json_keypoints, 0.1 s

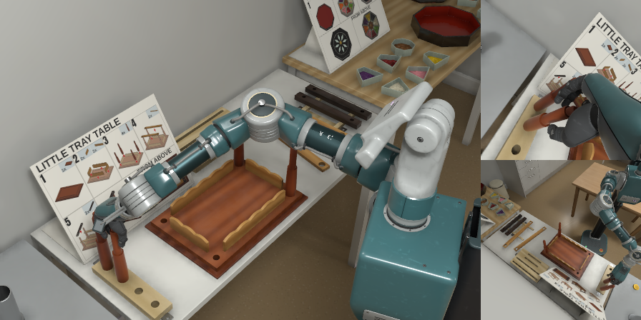R 692 -13 183, -1 0 -100, 94 -34 -1, 36, tips 15 22 124, 24 72 126, 6 73 126, -10 40 66, -22 39 60. Base. Camera 66 808 1308, 26 -70 -66, -94 -35 1
{"arm": {"points": [692.9, -13.8, 303.4, 666.0, -3.7, 183.6, 718.5, -22.8, 183.2], "thumb": [14.9, 21.6, 124.4], "index": [23.7, 72.3, 125.7], "middle": [6.2, 72.7, 125.6], "ring": [-9.8, 40.1, 65.8], "little": [-21.6, 39.1, 59.5]}, "base": [0.0, 0.0, 0.000]}

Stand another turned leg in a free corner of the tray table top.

{"arm": {"points": [692.7, -13.8, 303.6, 671.8, -5.8, 183.7, 712.3, -20.6, 183.4], "thumb": [15.9, 31.6, 124.4], "index": [21.7, 68.3, 125.7], "middle": [4.2, 68.7, 126.6], "ring": [-9.8, 40.2, 66.2], "little": [-21.2, 39.1, 59.9]}}
